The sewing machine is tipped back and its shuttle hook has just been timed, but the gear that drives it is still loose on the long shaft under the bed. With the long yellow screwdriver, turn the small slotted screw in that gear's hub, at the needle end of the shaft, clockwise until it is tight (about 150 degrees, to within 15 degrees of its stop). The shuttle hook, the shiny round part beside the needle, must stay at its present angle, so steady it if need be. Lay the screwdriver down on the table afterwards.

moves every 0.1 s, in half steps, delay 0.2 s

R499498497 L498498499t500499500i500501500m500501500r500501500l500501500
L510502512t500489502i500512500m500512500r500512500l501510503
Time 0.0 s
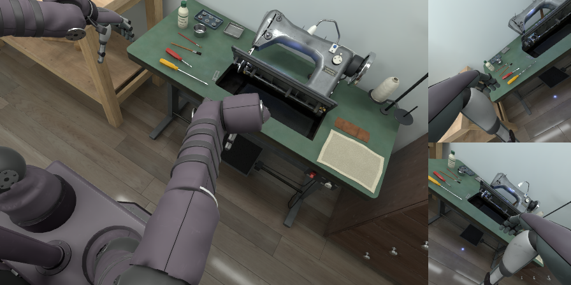C560 R542662350500600500554500584114t515476637i521609641m504609641r487610636l472611618e495584244 L444662420500600500446500416115t515524637i521391641m504391641r487390636l472389618e367584332

L529510531497498496500t500488502l501512502
L551520558497498494500t500484501i500511500m500512500r500512500l500514501
L570528582496496491500t500486500i500512500m500512500r500512500l500511500
L583534597496496491500t500488500i500512500m500512500r500512500l500511500
L589540603494494490500t500488500i500512500m500512500r500512500l500512500
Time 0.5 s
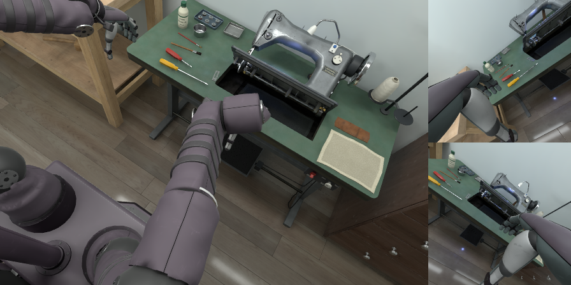C560 R542662350500600500554500584114t515476637i521609641m504609641r487610636l472611618e495584244 L449663426502600499446500416088t515508640i521405641m504405641r488405636l473405621e371584337

L585554601494494490500t500489500i500512500m500512500r500512500l500511500
R498498499 L579570595496494491500t500490500i500512500m500512500r500512500l500511500
L575586586497496489500i500511500m500511500r500511500l500505500
L568598581498496490500t500496500i500505500m500505500r500505500l500505500
L564606576497496492500t500496500i500504500m500504500r500503500l500503500
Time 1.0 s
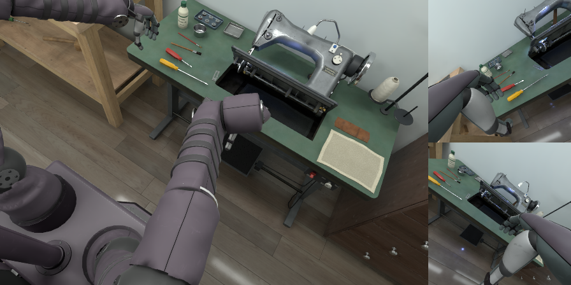C560 R542662350500600500554500584114t515476637i521609641m504609641r487610636l472611618e495584244 L467674446508599494449499414049t515490640i521426641m504426641r488425636l473424621e388591358

L561610573497496492500t500496499i500506498m500504499l500503500
L555598563t500501500i500501500m500501500
L543580552499498493500t500498500i500501500m500501500
L527550534t500500501i500498501m500499501
L514524516m500499500
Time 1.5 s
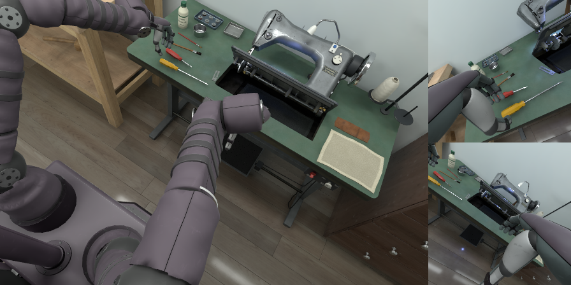C560 R542662350500600500554500584114t515476637i521609641m504609641r487610636l472611618e495584244 L480695461513599492451499413039t515486639i521432640m504432640r488430636l473428621e403605375

L506508505t500501500
hold
hold
hold
hold
hold
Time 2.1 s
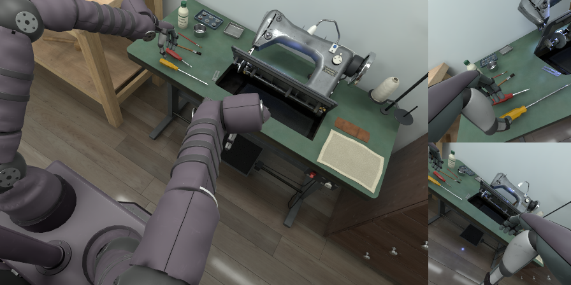C560 R542662350500600500554500584114t515476637i521609641m504609641r487610636l472611618e495584244 L483700465515599492452500413040t515485640i521431641m504431640r488430636l473428621e407610379

L497496496
L497494496
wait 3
L501514498
L501532498
L502550496
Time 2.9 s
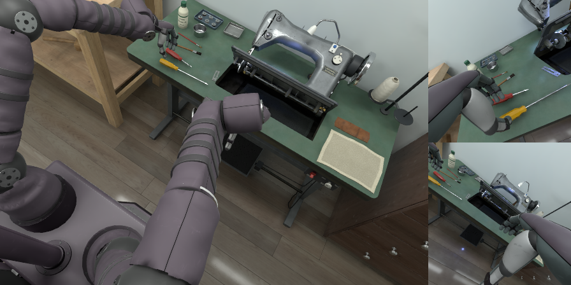C560 R542662350500600500554500584114t515476637i521609641m504609641r487610636l472611618e495584244 L483700464515599492452500413040t515485640i521431641m504431640r488430636l473428621e407610379

L501558498
L502558496
L501554498
L501546498
L501538498
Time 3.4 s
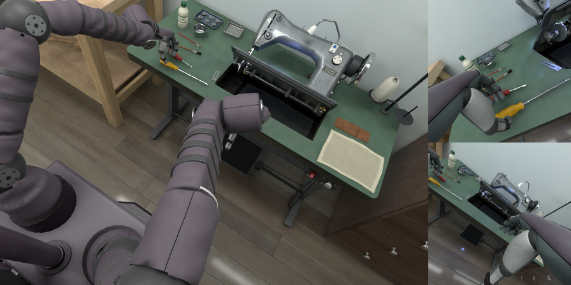C560 R542662350500600500554500584114t515476637i521609641m504609641r487610636l472611618e495584244 L483709464515599492451500413040t515485640i521431641m504431640r488430636l473428621e411613381

L498530499
L498522499
hold
hold
hold
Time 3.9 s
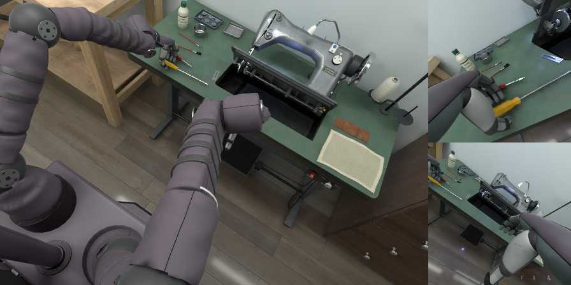C560 R542662350500600500554500584114t515476637i521609641m504609641r487610636l472611618e495584244 L483717464515599492451500413040t515485640i521431641m504431640r488430636l473428621e414616382

hold
Lt500495500i500505500m500504501r500505500l500505500
hold
Lt500495500i500505500m500505500r500505500l500505500
L499500497t500496500i500505500m500505500r500505500l500505500
Lt500496500i500505500m500505500r500505500l500505500
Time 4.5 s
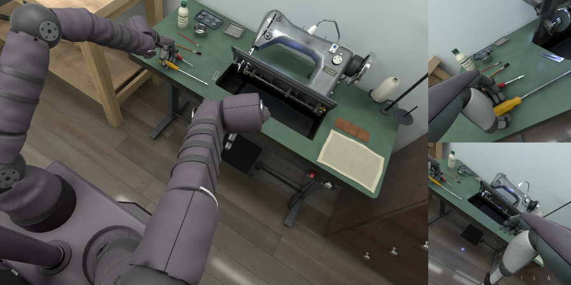C560 R542662350500600500554500584114t515476637i521609641m504609641r487610636l472611618e495584244 L483718465515599492451501413031t515481640i521436641m504434641r488434636l473432621e414616382

Lt500496500i500505500m500504500r500505500l500505500
Lt500496500i500505500m500504500r500505500l500505500
Lt500495500i500506500m500504501r500505500l500505500
Lt500501500i500500499m500504501r500505500l500505500
Lt500500499i500499499m500505500r500500499l500505500
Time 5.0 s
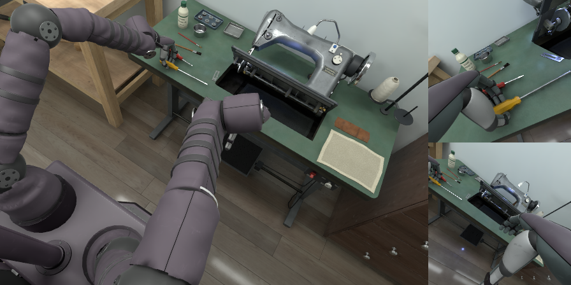C560 R542662350500600500554500584114t515476637i521609641m504609641r487610636l472611618e495584244 L483718464515599492452500413020t515477640i521443641m504442640r487443636l473441621e414616382

Lm500505500l500505500
Lt501482495i499510497m500503498r500502499l500502500
Lt502466489i498518493m500506496
Lt504456482i498523490m500510494r501504499
Lt504458484r501505498
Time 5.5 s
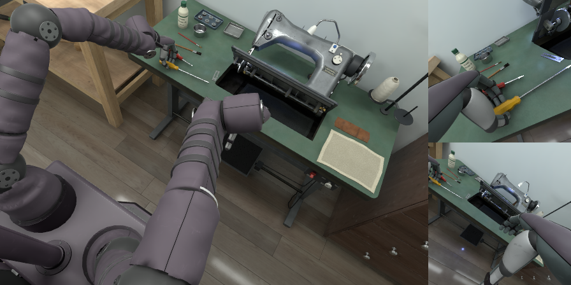C560 R542662350500600500554500584114t515476637i521609641m504609641r487610636l472611618e495584244 L483718464515599492451500413018t516476639i521444640m504444640r487445635l473447621e414616382

Lt503460484i499524489m501511495
hold
hold
hold
L499492497
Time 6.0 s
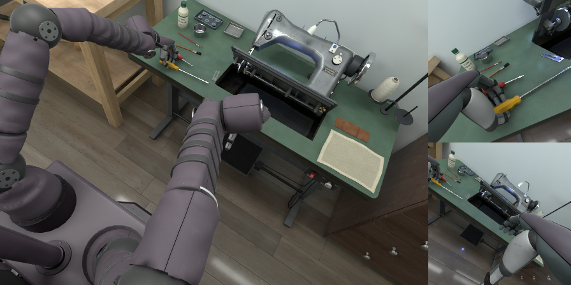C560 R542662350500600500554500584114t515476637i521609641m504609641r487610636l472611618e495584244 L483718464515598492452500413016t516475640i525444640m505444640r488445635l473446621e414616382

L499482497
L499468497
L498456499
L498450499
L498450499
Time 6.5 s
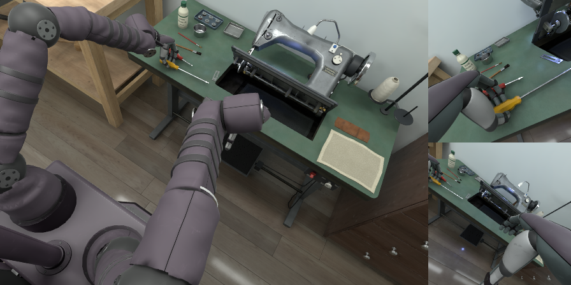C560 R542662350500600500554500584114t515476637i521609641m504609641r487610636l472611618e495584244 L483714464515599492452500413016t516475640i525445640m505444640r488445636l473446621e413614381

L498464499
L500478500
hold
hold
L499498497
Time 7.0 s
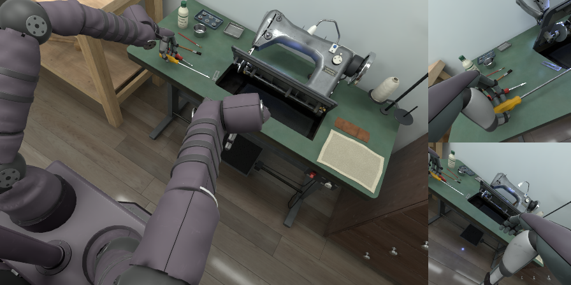C560 R542662350500600500554500584114t515476637i521609641m504609641r487610636l472611618e495584244 L483708464515599492452500412016t516475640i525445640m505444640r488445636l473446621e411612380

hold
L509498491
L526498480t503459482i494524488r501506497
L551498463500502500500e529498488
L572498447500504500500e542496479
L586498439
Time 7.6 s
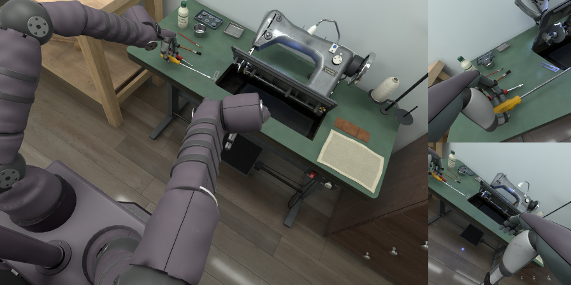C560 R542662350500600500554500584114t515476637i521609641m504609641r487610636l472611618e495584244 L486708463515598492452500413016t516475640i523444641m505444640r488445635l473446621e412612380

L591496433500504500500
L594496432500504500500
L594498432500504500500
L596498433500504500500
L596498433500504500500
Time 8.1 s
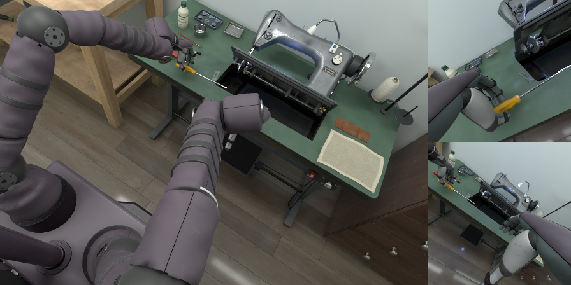C560 R542662350500600500554500584114t515476637i521609641m504609641r487610636l472611618e495584244 L503708451515598491449500414016t517474639i522444641m505444640r488445635l473446621e422611374

L594502432500504500500
L591512434500504500500
L573524446501504498500
L548538464
L523542482
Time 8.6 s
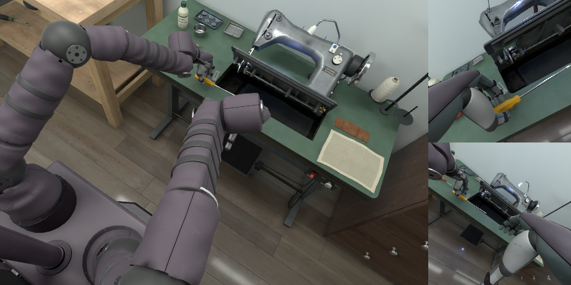C560 R542662350500600500554500584114t515476637i521609641m504609641r487610636l472611618e495584244 L525710436514598490446500416016t517474639i522444641m505444640r488445635l473446621e438614366

L507538495
L501528498
L498520499
hold
L496504498
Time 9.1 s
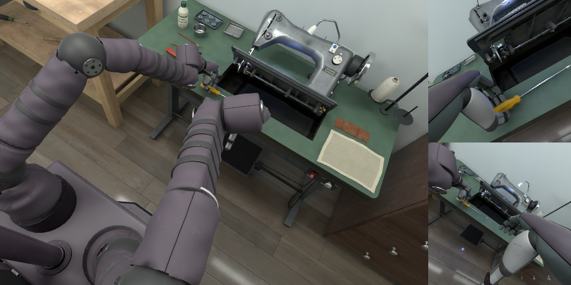C560 R542662350500600500554500584114t515476637i521609641m504609641r487610636l472611618e495584244 L528717434515598491446500416016t517474639i522444641m505444640r488445635l473446621e443617364

hold
hold
L498500499
hold
Lt501469489i497519491m500508497r500503499
Lt500489498i499507498m500503499r500501500
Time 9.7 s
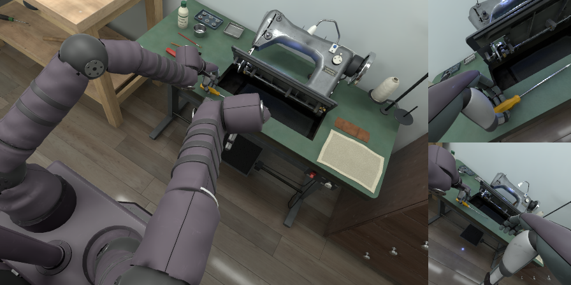C560 R542662350500600500554500584114t515476637i521609641m504609641r487610636l472611618e495584244 L528718434515598491446500416016t517474639i522444641m505444640r488445635l473446621e444617364

Lt500501500i501499500m500499500r500499500l500499500
Lt500503500i501497500m500497500r500497500l500496500
Lt500504499i501495500m500495500r500495500l500494500
Lt499512499i500487500m500487500r500488500l500486500
Lt499509500i499490500m499484501r500489501l500489500
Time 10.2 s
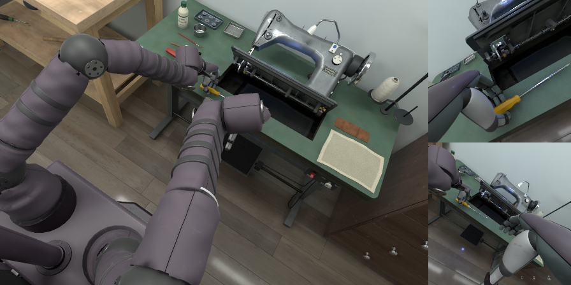C560 R542662350500600500554500584114t515476637i521609641m504609641r487610636l472611618e495584244 L528718434515598491446500416023t517478640i522440641m505442640r488442635l473443621e444617364

Lt499504501i499495500m499485501l500491500
L498498499t499499500m499490501l500495500
L498488499r500499500
L498472499
L498440499m500501501
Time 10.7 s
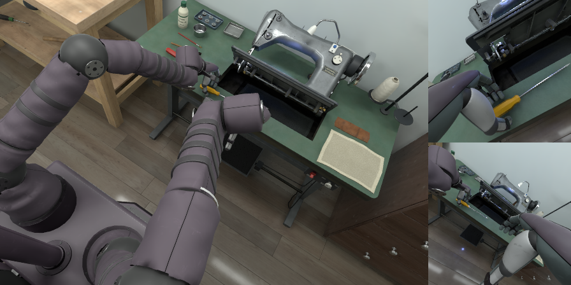C560 R542662350500600500554500584114t515476637i521609641m504609641r487610636l472611618e495584244 L528718434515598491446500416043t515486640i521431641m504425640r488431636l473429621e444617364

L498410499500500500500m500507500e455468513
L497384501m500507500
L498378499m500505500
L498406499
hold
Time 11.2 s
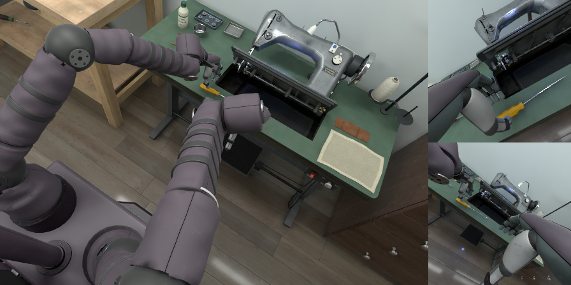C560 R542662350500600500554500584114t515476637i521609641m504609641r487610636l472611618e495584244 L528703434515598491446500416040t515485639i521431641m504430640r488431636l473428621e438613365

L496482498
hold
hold
L498498499
R494502512499500497500t500510502i500488500m500488500r500488500l501491503 L485494499t500512500i500488500m500488500r500488500l500487500
R490506536498500495500t500511502l501490502 L461486498501500503500t500523501i500476500m500476500r500476500l500480500
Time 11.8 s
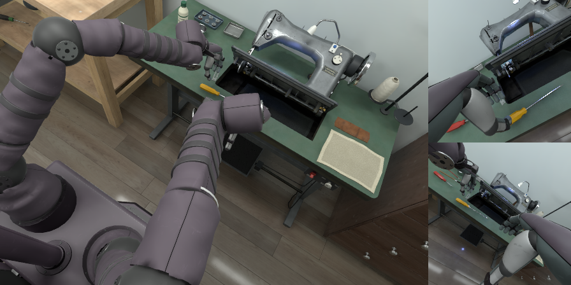C560 R542662350500600500554500584114t515476637i521609641m504609641r487610636l472611618e495584244 L528694434515598491446500416040t515485639i521431641m504431641r488431636l473428621e433609365

R483512568497500492500t500513501i500489500m500488500r500488500l500488501 L427474498503500504500t500532500i500468500m500467500r500475501l500469499
R477516596497500489500t500513500i500488500m500488500r500488500l500489500 L398464497503500504500t500527497i500473499m500474500r500473500l500476498
R471520616496500487500t500513500i500488500m500488500r500488500l500488500 L378458495504500505500m500484499r500483499
R468524626495500484500t500512500i500488500m500488500r500488500l500489500 L369456493503500506500r500490499l500496498
R469524628495500484500t500512500i500488500m500488500r500488500l500489500 L366454493503500506500l500497499
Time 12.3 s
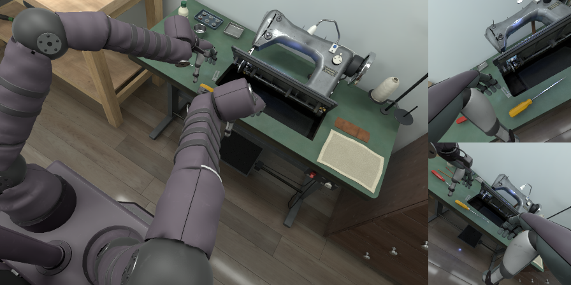C560 R540664361504600498554500584081t515495640i521590641m504590641r487591636l473593621e499584251 L516690434513599492446500416113t515521638i521394641m504394641r488396637l472392620e427604363

R469524628495500484500t500511500i500488500m500488500r500488500l500488500 L364454492503500506500
R471526629495502484500t500508500i500488500m500488500r500489500l500489500 L364454492503500506500
R470532627496502482500t500505500i500495500m500495500r500495500l500495500 L364454492503500506500
R472542623495500484500t500504500i500496500m500496500r500496500l500497500 L366454493501500507500
R474554615497500485500t500497500i500497499 L366454493501500507500
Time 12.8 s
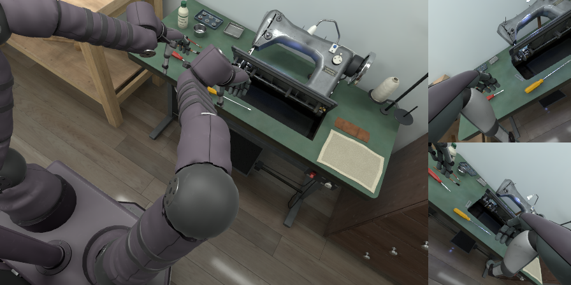C560 R535669387515599493555498584044t515511640i521571641m504571641r488572636l473574621e508588275 L489681432510599495446501416115t515525637i521391640m504390640r488390636l472389618e407591356

R475566609497500485500t501511498i500489497m500494498 L366454493503500508500
R477574605497500485500t500502500i500501500m500499500 L367454492
R478578603496500487500t500513498i500496499m500497499 L367454492503500506500
R478580603496500487500t499496501i500505502m500503501 L367456492503500506500
R477580601498500487500i500503501 L367456492503500506500
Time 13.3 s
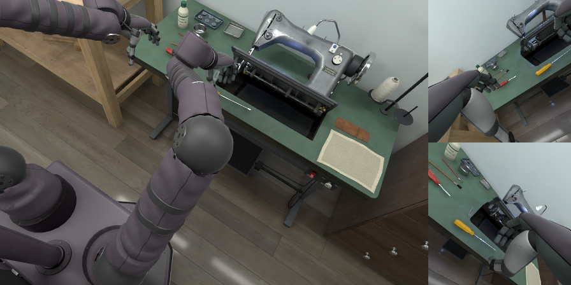C560 R530682411525596489555495584033t516518639i521566640m504567640r488569636l473573621e510598302 L461672431506600497446501416115t515524637i521391640m504390640r488390636l472389618e386586347

R477582601498500487500 L369454493503500506500
R480572591498500487500 L379458494502500505500
R484560575498500490500 L402466494502500505500
R489540551499500493500 L433476494
hold
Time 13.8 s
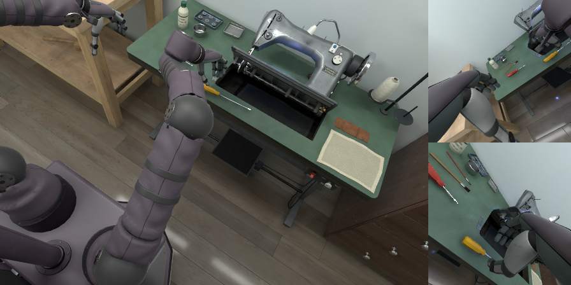C560 R525699433534593486554493584039t515515640i521569641m504569641r488569636l473573621e502618329 L433663430502600500446501416115t515524637i521391640m504390640r488390636l472389618e366585334

hold
hold
hold
hold
hold
hold
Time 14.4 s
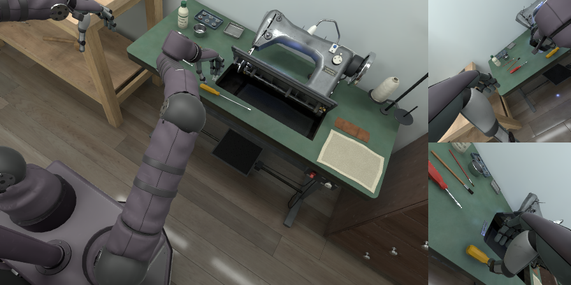C560 R524702436536592486554492584039t515515640i521569641m504569641r488569636l473573621e501622332 L428661430501600500446500416115t515524637i521391640m504390640r488390636l472389618e364585332

R502496496
hold
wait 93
R499514497500496500500
R499530497500492500500
R498548495500488500500
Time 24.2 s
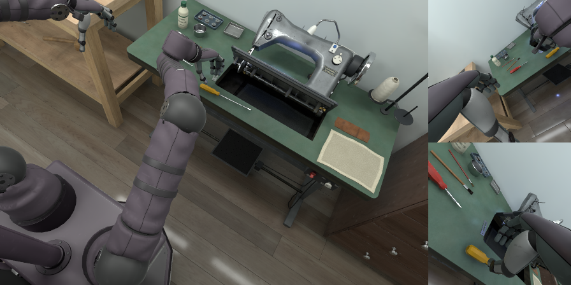C560 R525701436535592486554492584039t515515640i521569641m504569641r488569636l473573621e501622332 L428661430501600500446500416115t515524637i521391640m504390640r488390636l472389618e364585332

R500556496500488500500
R498558495500488500500 L502498496
R499554497500490500500e515520506
R499544497500492500500
R501536498
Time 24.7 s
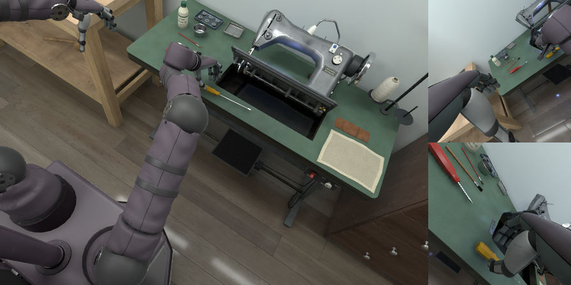C560 R524712436537592488548492588039t515515640i521569641m504569641r488569636l473573621e502624332 L428661430501600500446500416115t515524637i521391640m504390640r488390636l472389618e364585332

R499528497
R499522497
hold
hold
Rt503500500
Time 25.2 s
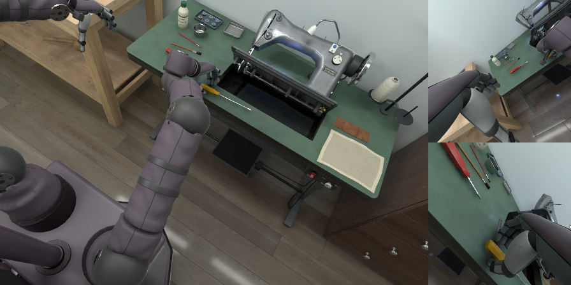C560 R524718436537592489545492589039t513515640i521569641m504569641r488569636l473573621e504627334 L428661430501600500446500416115t515524637i521391640m504390640r488390636l472389618e364585332

L501498498
hold
Rt504500501
hold
Rt505499501
R502506496
R502502496t505499500
R502500496t503505500i500495500m500495500r500495500l500495500
Rt502505500
Rt501505500i500495500m500495500r500495500l500495500
Rt501505500i500495500m500495500r500495500l500495500
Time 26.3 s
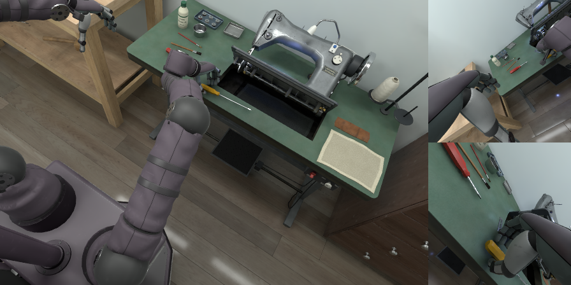C560 R524718436537592489545493589035t514516640i521566641m504566641r488567636l473570621e504627334 L428662430501600500446500416115t515524637i521391640m504390640r488390636l472389618e364585332

Ri500495500m500495500r500495500l500495500
Rt501504500i500495500m500495500r500495500l500495500
Rt501505500i500495500m500495500r500495500l500495500
Rt501505500i500495500m500495500r500495500l500495500
Rt501505500i500494500m500495500r500495500l500495500
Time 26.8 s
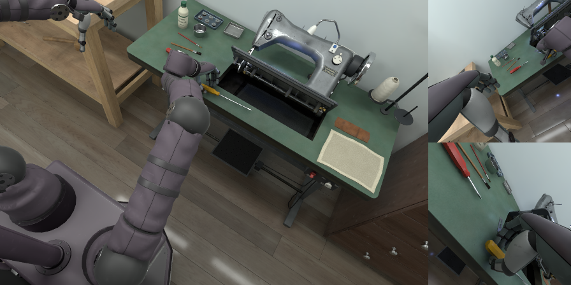C560 R524718436537592489545493589023t514520640i521558641m504558641r488559636l473562621e504627334 L428661430501600500446500416115t515524637i521391640m504390640r488390636l472389618e364585332

Rt502508498i500496498m500498498r500495500l500494500
Rt503524493i499488494m500494496
Rt504538485i498481490m500490494
Rt505541484i498478490m501488495r501494497
Rt504540484i498477489m501487494l500499500
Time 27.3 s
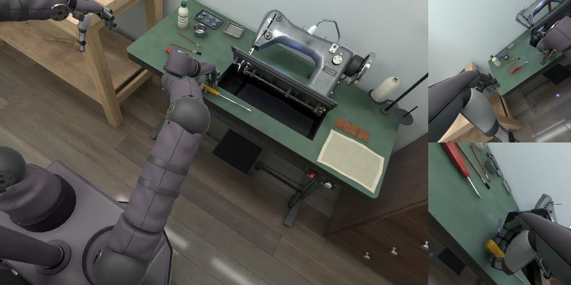C560 R524718436537592489545492589017t514524639i521556641m504556640r487552636l473554621e504627334 L428661430501600500446500416115t515524637i521391640m504390640r488390636l472389618e364585332

hold
Rr501495498
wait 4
R499494497
R499482497
R499460497
R501438498t502533488i497480491m500488495r500497499
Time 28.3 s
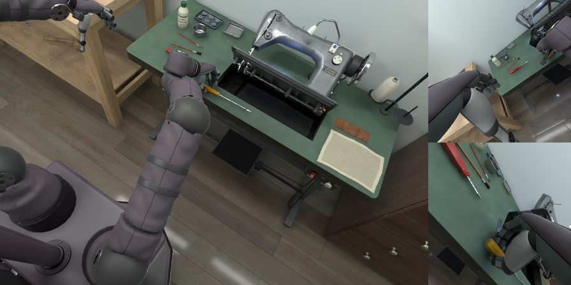C560 R524718436537592489545492589016t515525639i522556641m504556640r488551636l473552621e504627334 L428661430501600500446500416115t515524637i521391640m504390640r488390636l472389618e364585332

R501424498t501528491i497482493m500490496
R499422497t501530490i497481492m500489495
R499442497t502534487i497479490m501488494r501497499
Rt503538485i497477489m501487494r501496499
Rt503540484i498476488m501486493
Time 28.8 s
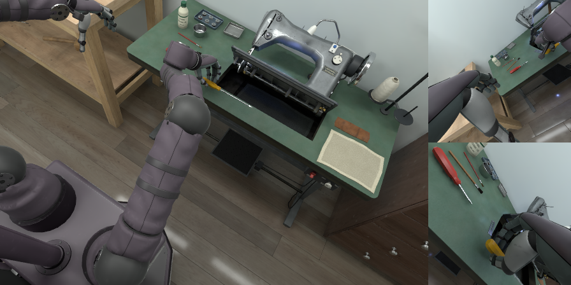C560 R524706436537592489545492589016t515525639i522556641m504556641r487550635l473552621e503621330 L428661430501600500446500416115t515524637i521391640m504390640r488390636l472389618e364585332

R501496498
hold
hold
Rt506539484m499484492r500501500
hold
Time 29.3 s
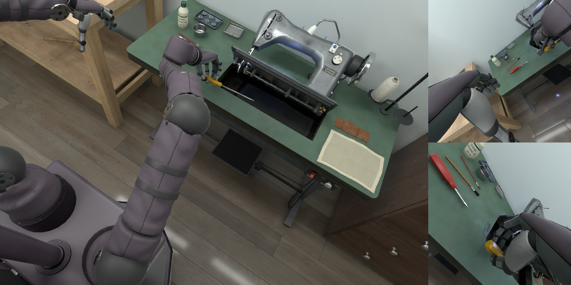C560 R524703436537592489545492589015t512525639i529552640m506558642r488546635l473552621e503620330 L428661430501600500446500416115t515524637i521391640m504390640r488390636l472389618e364585332

hold
Rt509538484i490479488m500483491r500499499
hold
Rt513536485i488478488m501482491r500498499
hold
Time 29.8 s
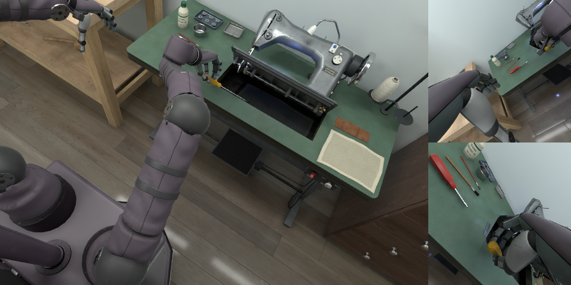C560 R524703436537592489545492589011t509528638i531551639m503558641r488546634l473552621e503620330 L428661430501600500446500416115t515524637i521391640m504390640r488390636l472389618e364585332

Rt514536485i489477487
Rr500501501
R502498496
Rt515538484i494476487
hold
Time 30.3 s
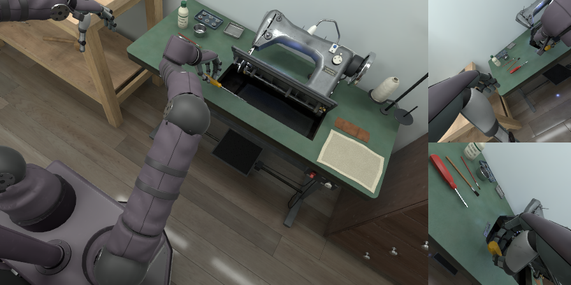C560 R524703436537592489545492589013t509527638i524554640m503557641r488545634l473552621e503620330 L428661430501600500446500416115t515524637i521391640m504390640r488390636l472389618e364585332

Rt516538484i494475486r500501500
hold
hold
Rt514539483i498476488m502485493r500498499
hold
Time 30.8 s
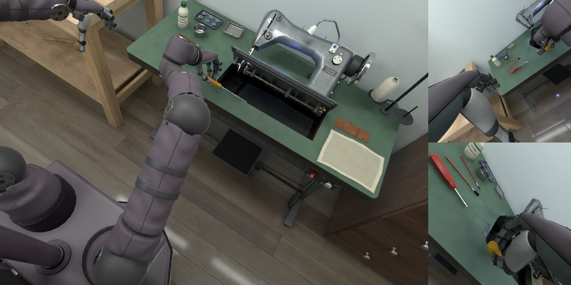C560 R524703436537592489545492589015t512526639i520555641m503556640r488547634l473552621e503620330 L428661430501600500446500416115t515524637i521391640m504390640r488390636l472389618e364585332

Ri502478490m501486494r500499500
Rt500538484i505477490m500489496r500499500l500497500
Rt492532487i503473488
Rt491519492i497481491m500496500r500499500l500497500
Rt489520491i496480491m500496500r500499500
